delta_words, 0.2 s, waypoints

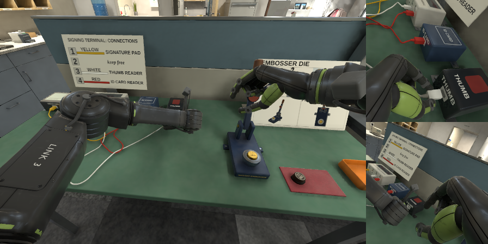R 139 187 312, -49 82 30, -36 -50 79, 15, tips 14 25 124, 15 68 125, 7 43 74, -10 41 66, -21 39 60. L -49 414 552, 13 60 79, 99 -9 -9, 5, tips 11 -31 124, 17 -57 126, 6 -45 63, -10 -43 56, -22 -42 51. Base. Head 5 39. Camera 453, 0 63 78, 100 0 0

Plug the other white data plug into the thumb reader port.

R right 0 close 1t500500500i500500500m500499499r500500499l500500500 L right 1 up 1 away 5 ccw 5 tipright 1 close 5t507471489i505529486m500500500r500500500l500500500 B500500500 E500500
